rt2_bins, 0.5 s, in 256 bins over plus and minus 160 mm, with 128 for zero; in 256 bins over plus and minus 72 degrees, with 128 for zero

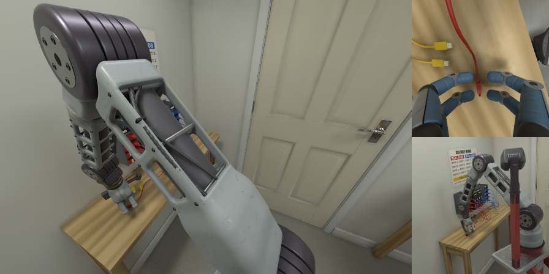R 786 125 846, 7 -12 -99, -100 0 -7, 21, tips 18 -19 131, 18 19 130, -18 19 131, -18 -18 131. Base. Camera 277 132 1414, 65 -56 -51, -65 -76 0

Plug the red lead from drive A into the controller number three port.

0 128 128 128 128 128 128 255 128 138 125 128 116 123 128 115 123 128 141 123 128 128 128
